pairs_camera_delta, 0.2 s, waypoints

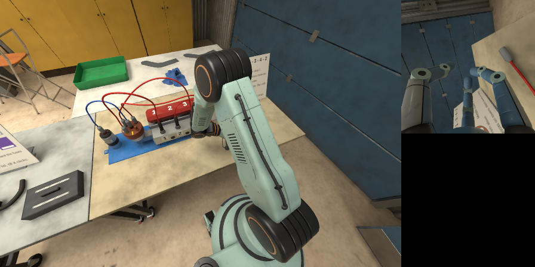R 232 -6 696, 97 6 25, -25 -7 97, 26, tips 0 -36 147, 12 6 147, -12 7 147. Base. Head -20 55. Camera 697, 0 -57 -82

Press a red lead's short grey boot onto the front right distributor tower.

position x=+13 y=+0 z=+3 rotation rx=+4.9 ry=-1.2 rz=+7.4 thumb thumb_x=+0 thumb_y=+0 thumb_z=+0 index index_x=+0 index_y=+0 index_z=+0 middle middle_x=+0 middle_y=+0 middle_z=+0
